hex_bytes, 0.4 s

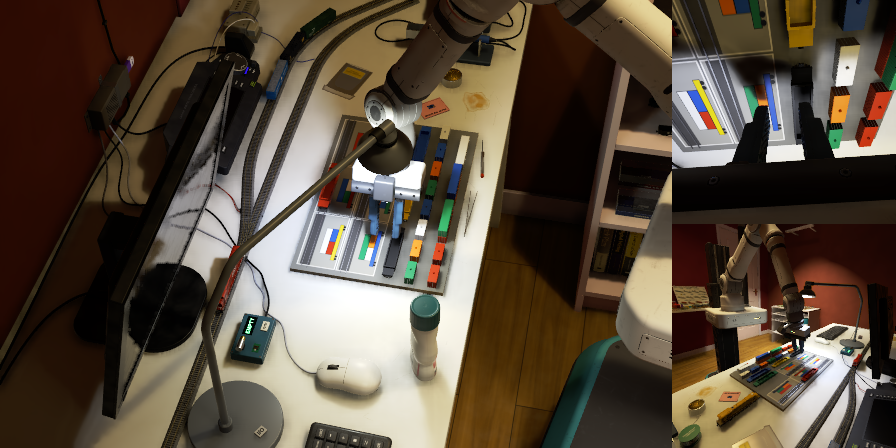R 29 1374 1212, -6 96 -26, 97 0 -23, 26. Base. Camera 1421, -3 75 66, 100 4 0

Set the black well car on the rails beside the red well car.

7718BA84E800785803C49800800800
